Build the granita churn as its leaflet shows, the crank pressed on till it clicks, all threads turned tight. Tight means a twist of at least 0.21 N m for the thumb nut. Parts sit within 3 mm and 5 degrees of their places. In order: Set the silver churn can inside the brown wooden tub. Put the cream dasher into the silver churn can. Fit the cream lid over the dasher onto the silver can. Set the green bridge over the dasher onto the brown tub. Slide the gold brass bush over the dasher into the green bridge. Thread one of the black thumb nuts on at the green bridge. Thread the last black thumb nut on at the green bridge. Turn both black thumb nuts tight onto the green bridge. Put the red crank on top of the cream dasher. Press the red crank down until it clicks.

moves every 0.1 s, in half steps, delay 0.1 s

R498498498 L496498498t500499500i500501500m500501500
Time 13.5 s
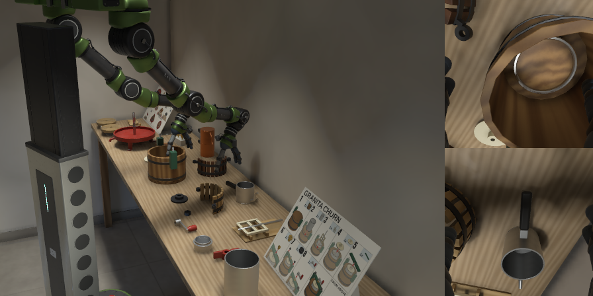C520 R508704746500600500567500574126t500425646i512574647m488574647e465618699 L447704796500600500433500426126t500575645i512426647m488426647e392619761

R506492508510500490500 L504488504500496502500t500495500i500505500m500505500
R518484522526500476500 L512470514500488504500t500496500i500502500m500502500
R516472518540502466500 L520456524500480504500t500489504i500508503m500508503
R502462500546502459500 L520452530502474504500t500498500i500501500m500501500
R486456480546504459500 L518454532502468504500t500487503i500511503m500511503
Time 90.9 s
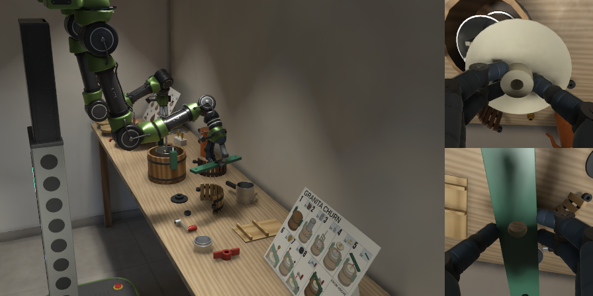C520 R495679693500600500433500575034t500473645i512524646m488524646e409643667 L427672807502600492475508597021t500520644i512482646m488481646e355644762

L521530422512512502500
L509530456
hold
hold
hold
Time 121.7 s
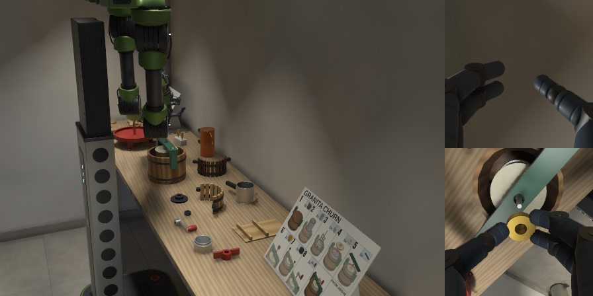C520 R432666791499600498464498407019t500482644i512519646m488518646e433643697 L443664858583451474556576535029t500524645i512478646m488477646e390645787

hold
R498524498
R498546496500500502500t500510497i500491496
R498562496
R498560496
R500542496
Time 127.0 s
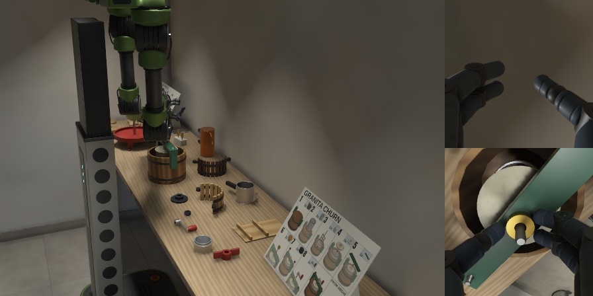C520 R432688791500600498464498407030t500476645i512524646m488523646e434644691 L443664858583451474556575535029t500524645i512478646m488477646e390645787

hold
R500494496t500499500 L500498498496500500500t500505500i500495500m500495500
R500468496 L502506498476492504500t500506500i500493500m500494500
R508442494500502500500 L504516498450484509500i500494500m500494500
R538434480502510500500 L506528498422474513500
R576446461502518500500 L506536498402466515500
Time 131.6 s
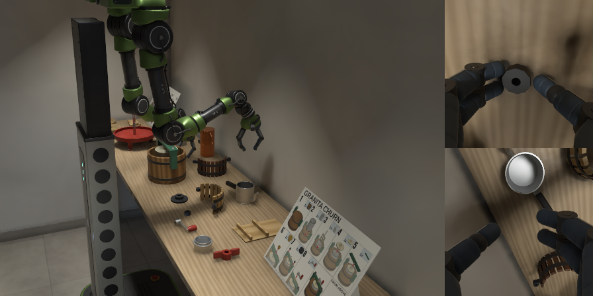C520 R532678736498600499401498485036t500473645i512526646m488526646e447644685 L448735857487599496594514531029t500524645i512477647m488477647e396644787

Lt500487496i500511497m500511497
hold
Li500509498
hold
hold
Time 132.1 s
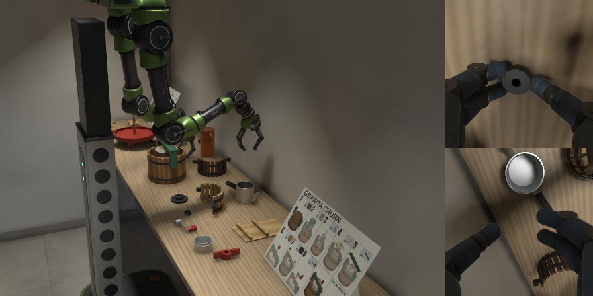C520 R532678736498600499401498485036t500473645i512526646m488526646e447644685 L448736857486599496594514531020t500518644i512481646m488482645e396644787

hold
R474508478t500497500i500503500m500503500 L500484500
R445516459500502502500 L500468500
R413524437 L498452498
R393528423500504502500 L496444496
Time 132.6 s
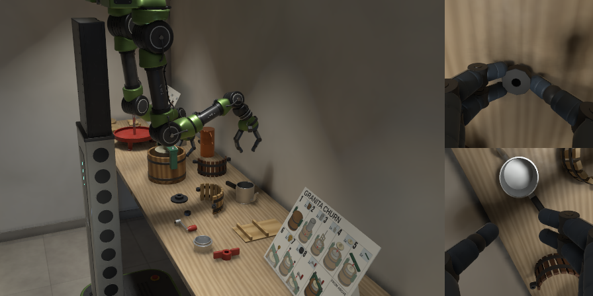C520 R527679733498600499401498485041t500470645i512528646m488528646e443644683 L449733857486599496594514531020t500518644i512481646m488482645e395644787

R383532415500504502500 L496448496
R379534411500504504500 L498456498
R381534413500504504500 L500472500
R381532413500504506500
R379528413500504506500 L500494500
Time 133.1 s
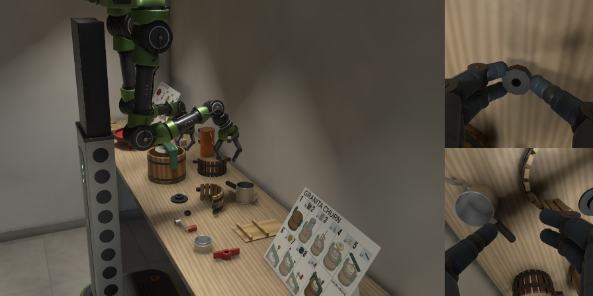C520 R504686716496600500401496487042t500470645i512529646m488529646e421643668 L448725857486599496594514531020t500518644i512481646m488482645e394645784

R377526413500504506500
R377530413498504506500
R381540415498504506500
R395564425498504508500
R411590437498506510500
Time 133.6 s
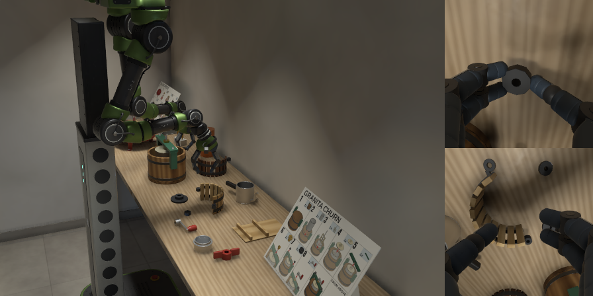C520 R481693700492600499401492490042t500470645i512529646m488529646e397633653 L448724857486599496594514531020t500518644i512481646m488482645e394645784

R427614451498506510500
R441624459498506508500
R454614469500504506500
R464594474
R476560482
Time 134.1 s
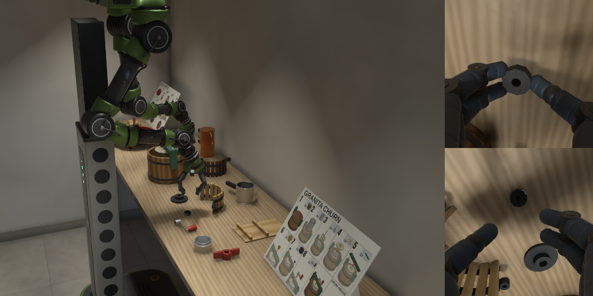C520 R468714691487599499401486494042t500470645i512529646m488529646e387627650 L448724857486599496594514531020t500518644i512481646m488482645e394645784

R486532490
hold
hold
hold
hold
hold
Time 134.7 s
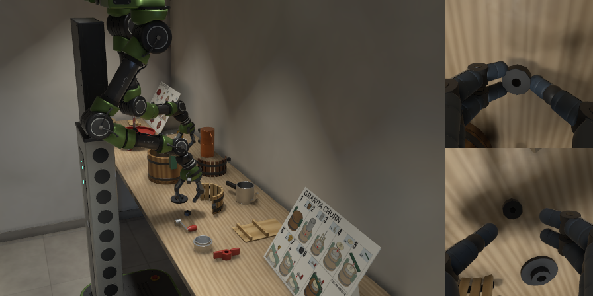C520 R465720689486599499401486494042t500470645i512529646m488529646e386627651 L448724857486599496594514531020t500518644i512481646m488482645e394645784

hold
R500500500
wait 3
R502524500
R504548502
R504566502
R502572500500500502500
R500564500
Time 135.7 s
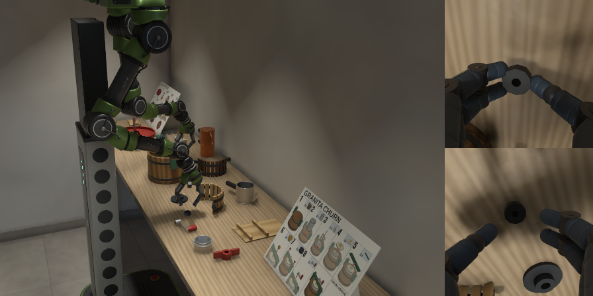C520 R466726689486599499401486494042t500470645i512529646m488529646e389629652 L448724857486599496594514531020t500518644i512481646m488482645e394645784

R500550498
R500530500 Lt500492498i500510497m500507499
hold
hold
R498502498t500503500i500497500m500496500 Lt500490497
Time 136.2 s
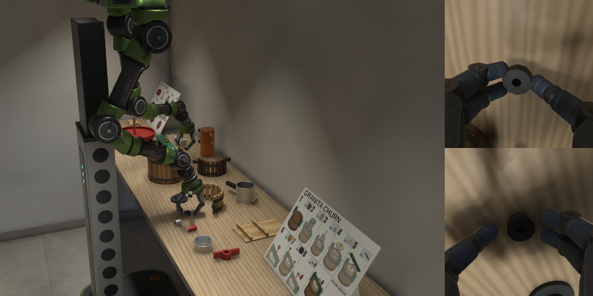C520 R466735690485599499401485494042t500470645i512529646m488529646e392632655 L448724857486599496594514531020t500519644i512481646m488482646e394645784

Rt500511500i500489500m500489500
Rt500503500i500498500m500498500
Rt500508498i500494499m500494499
Rt500512496i500491497m500491497
Rt500513496i500490497m500489497
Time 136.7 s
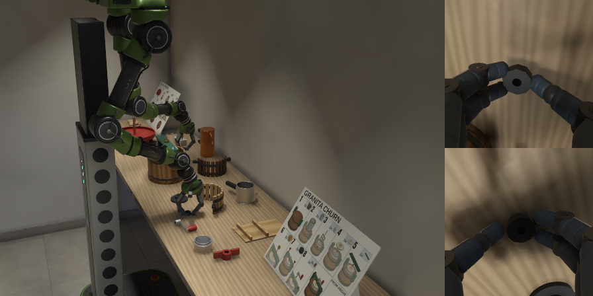C520 R466735689485599499401485494030t500476645i512523646m488523646e392632655 L448724857486599496594514531020t500519644i512482646m488482646e394645784

Ri500492498
Rm500491498
Ri500494499
hold
hold
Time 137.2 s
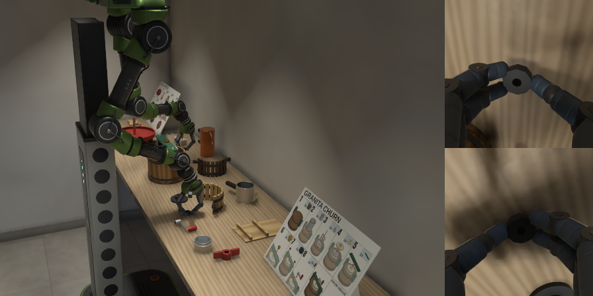C520 R466735689485599499401485494020t500482643i512518645m488520646e392632655 L448724857486599496594514531020t500519644i512482646m488482646e394645784

R502470500 L500468498
R504440502 L500434498
R512408504498502498500 L500396496
R522390506 L502376492500502500500
R532378508500502498500 L512366480500504500500
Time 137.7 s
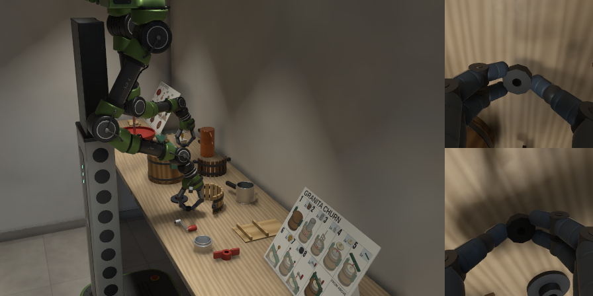C520 R467728690486599499401485494020t500482643i512518645m488520646e390630653 L448716857486599496594514531020t500519644i512482646m488482646e393645782

R542372511500502498500 L524368462500508502500
R548370513500502496500 L539384440500512502500
R554372515 L553402419502516502500
R568380517502502496500 L563424401502520504500
R582392521 L571442389502524504500
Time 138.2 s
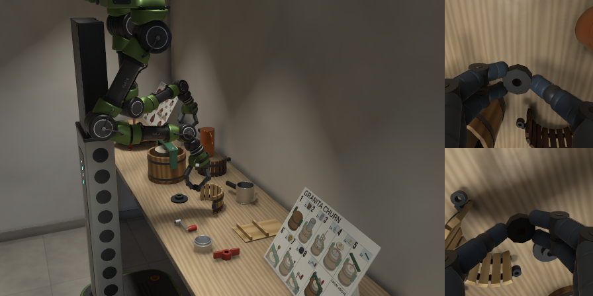C520 R475703692488599499401488496020t500482643i512518645m488520646e389629654 L454692849486599498596514525020t500519644i512482646m488482646e391645779

R598410525502502498500 L573454381502526502500
R612424529502502500500 L575460379502526500500
R620436531502502502500 L573462379502526500500
R626442530504502504500 L573462379502526500500
R626442530 L571462377502524500500
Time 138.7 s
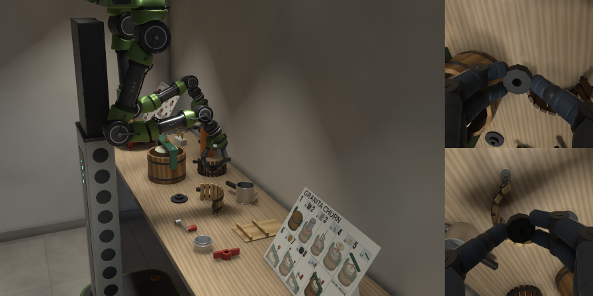C520 R494685697489599500401489497020t500482643i512518645m488520646e404639665 L468682826484599503598516509020t500519644i512482646m488482646e389645778

R622442529504500502500 L570462375502524498500
R604448523504500502500 L568462375502522498500
R582458517504500502500 L565464379502520496500
R552472511 L555468393500518496500
R526484506 L543474413500514498500m500507497
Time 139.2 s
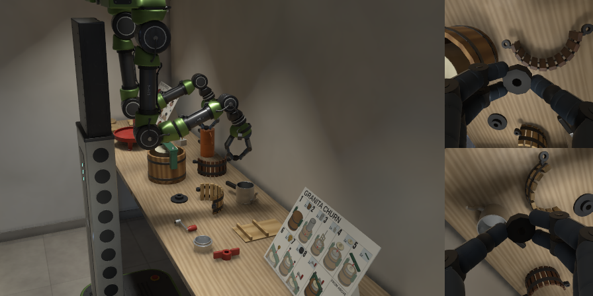C520 R517675703486599503401486497020t500482643i512518645m488520646e429645675 L483675802485599508599515493020t500519644i512482646m488482646e394645779

L525482444
hold
hold
hold
hold
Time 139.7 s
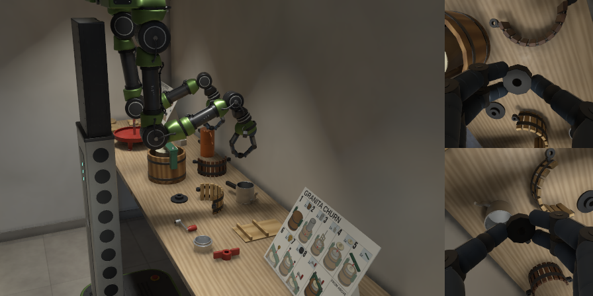C520 R521673703486599504401486497020t500482643i512518645m488520646e433645677 L488671791486599509598515487020t500519644i512482646m488483645e398645779

hold
hold
L498498500
R496500500t500508498i500493498m500490497 L498498502
hold
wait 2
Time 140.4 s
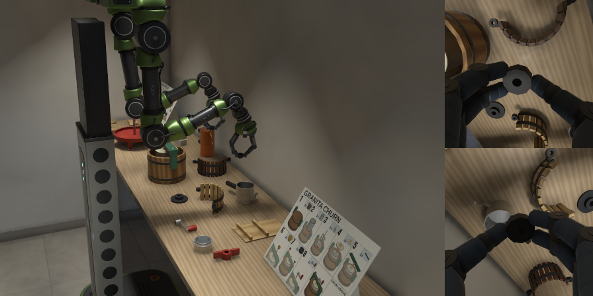C520 R521674704486599504401486497020t500481644i512518645m488519646e433645677 L488671791486599509598515487020t500519644i512482646m488483645e399644779

hold
Rt500510497 B496502500
B489505500
R494496500 B480510500
L490496500500500498500 B472514500
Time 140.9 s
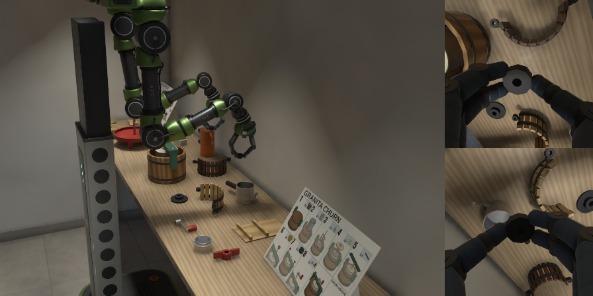C520 R520674704486599504401486497020t500481644i512518645m488519646e431645677 L487672791486599509598515487020t500519644i512482646m488483645e396645779

B464517500
B457520500
B451523500
B447525500
B443527500
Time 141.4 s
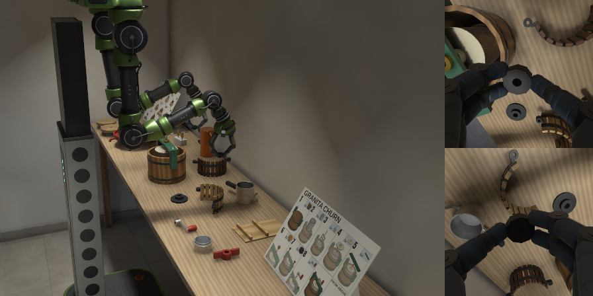C520 R496673704486599504401486497020t500481644i512518645m488519646e408645677 L464671792487599509598514487020t500519644i512482646m488483645e374645780

B440529500
B437530500
B436530500
B436530500
B437530500
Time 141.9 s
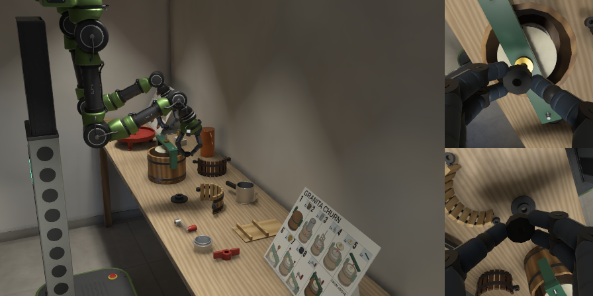C520 R461673705486599504401486497020t500481644i512518645m488519646e373645678 L428671793487599509598514487020t500519644i512482646m488483645e338645780

B440529500
B443527500
B448525500
B453523500
B459520500
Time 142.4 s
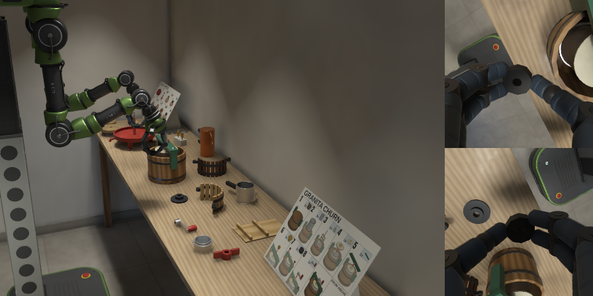C520 R425673706486599504401486497020t500481644i512518645m488519646e338645679 L393671794487599509598514487020t500519644i512482646m488483645e303644781

B465516500
B472513500
B480509500
B489505500
hold
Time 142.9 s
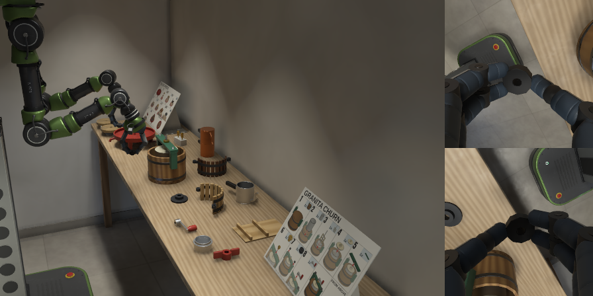C520 R405673706487599504401487497020t500481644i512518645m488519646e319645679 L373671794487599509598514487020t500519644i512482646m488483645e284645782

hold
R520502526500496500500 L528502510500498500500 B500500500
R535500554500490500500 L550502521498496500500
R549496585498486500500 L576500535496494500500
R561496605498482500500 L595502547496492500500
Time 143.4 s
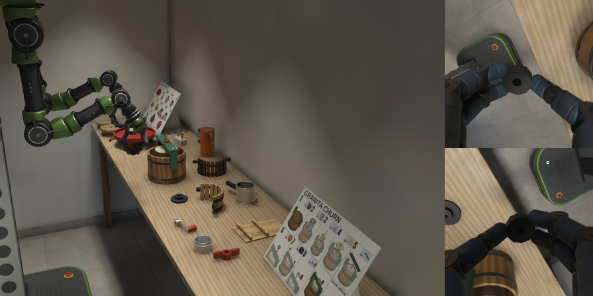C520 R408674709486599503401486496020t500481644i512518645m488519646e321645680 L377672795487599508598514488020t500519644i512482646m488483645e286644782

R571498617498480500500 L611504553496490500500
R577500623498480500500 L619504555496490500500
R577500623498480498500 L621504553496490500500
R575498623498480498500 L619502553496490498500
R573496621500478498500 L615502553496490498500
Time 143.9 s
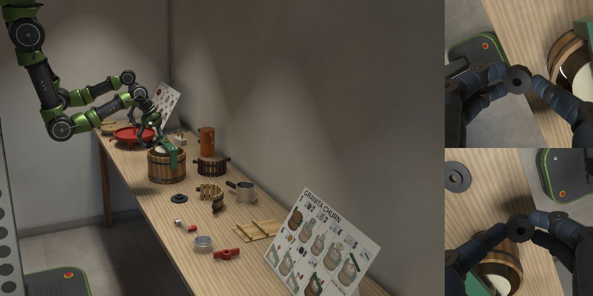C520 R422674731485599499403486483020t500481644i512518645m488519646e339642690 L398673805485599504599515494020t500519644i512482646m488483645e307639787

R573496621500478498500 L609502551496490498500
R573496621500480498500 L595502543496492498500
R573498619498480498500 L574500535496492498500
R565498603500482500500 L546500521
R551496583500486500500 L522498510
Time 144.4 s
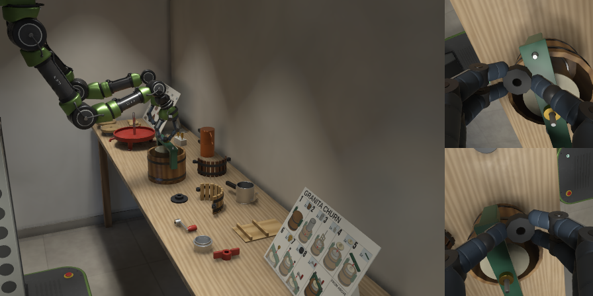C520 R437674756486599496406486469020t500481644i512518645m488519646e357633705 L419674814485599500599515500020t500519644i512482646m488483645e326628793

R531496552
hold
hold
hold
hold
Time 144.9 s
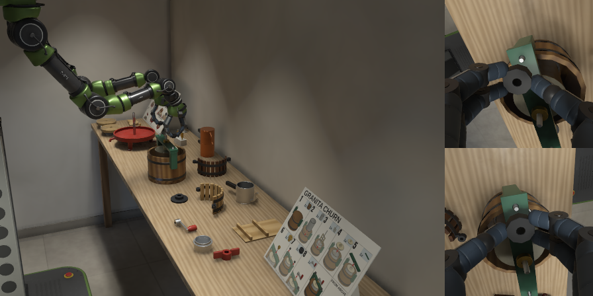C520 R444674767486599495408485464020t500481644i512518645m488519646e365626713 L422674816486599500599514501020t500519644i512482646m488483645e329626794

R498498500500500498500
R498498500 L500498500
hold
R496502498 L498502500
R494522496 L494520498
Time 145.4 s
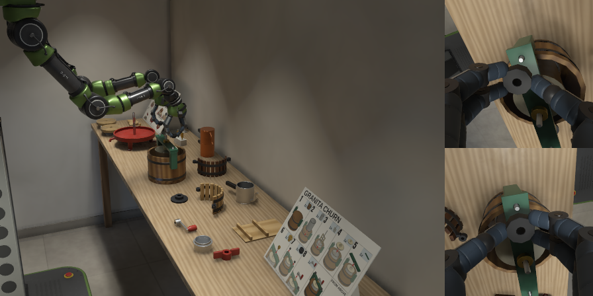C520 R444674767487599495408486464020t500481644i512518645m488519646e365626713 L422674816486599500599514501020t500519644i512482646m488483645e329626794

R492542496 L492542498
R492556496 L492556498
R494556498 L492558498
R496546500 L496546498502500498500
R496532500500500500500 L496534498t500489496m500506498
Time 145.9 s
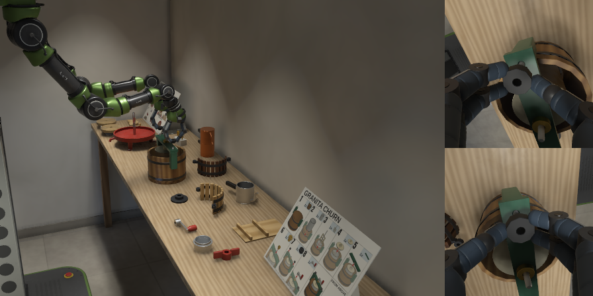C520 R443681766487599495408486464020t500481644i512518645m488519646e364627712 L421681815485599500599515501020t500519644i512482646m488483645e328627794

R496522500 L498522498
R496516498 L498516498
hold
L498504500
hold
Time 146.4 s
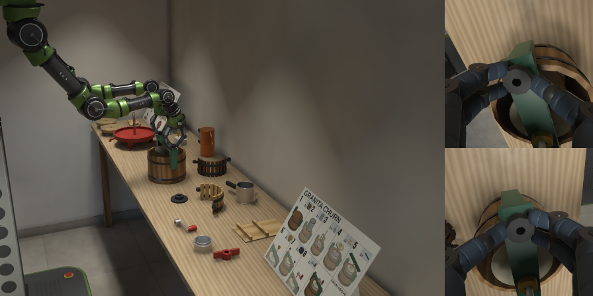C520 R443687766487599494408486464020t500481644i512518645m488519646e364627712 L421687815486599500599514501019t500518644i512481646m488482645e327628794

hold
R500500500500548500500t500512496i500493498m500490497 L500498498500550502500t500489496i500511496m500508498
R502500498500598500500 L500498496498600502500t500488496m500509498
R502500498500638500500t500513495 L500498494498640502500
R500500496500656500500i500492498m500489497 L498498494498656500500
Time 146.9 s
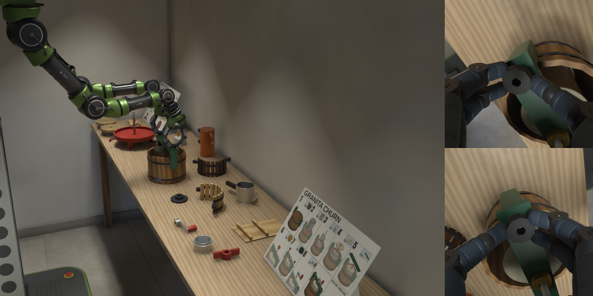C520 R443687766485599500401485502019t500482644i512518645m488519646e365626714 L421687815485599506591516462019t500518644i512481646m488482646e329626796

R500500494500662498500 L498498492498662498500
R498500494498664498500 L496498492498664498500
R496498494498664498500 L496498494496664498500
R494498494498664500500 L494498494496664500500
R494500494498664500500 L494498496496664500500
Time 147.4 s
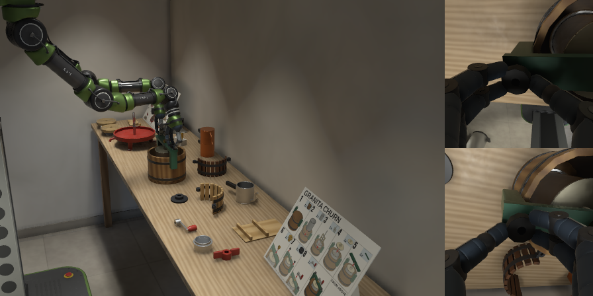C520 R443687766492599513448484584019t500482644i512518646m488519646e370620719 L421687815497599515517516403019t500518644i512481646m488482646e335620798

R492500496498664500500 L492498496498664500500
R492500496498664502500 L492498498498664500500
R492498498498664502500 L492498498500664502500
R492498498500664504500 L492498500500664502500
R492498500500664504500 L494498500502664502500
